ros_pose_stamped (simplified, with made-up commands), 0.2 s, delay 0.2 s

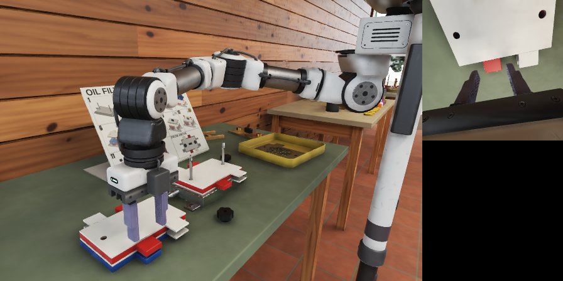R 432 578 66, 0 0 -100, 0 -100 0, 50. Base. Camera 96 832 346, 59 -76 -29, -79 -62 2
pose: {position: {x: 0.4318, y: 0.5778, z: 0.0656}, orientation: {x: -1.000, y: 0.002, z: -0.002, w: 0.002}}
gripper: {position: 0.0498}
base: {forward: 0.0000, left: 0.0000, turn_left: 0.000}

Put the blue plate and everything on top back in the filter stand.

pose: {position: {x: 0.4323, y: 0.5782, z: 0.0475}, orientation: {x: -1.000, y: 0.006, z: 0.002, w: 0.005}}
base: {forward: 0.0000, left: 0.0001, turn_left: 0.000}
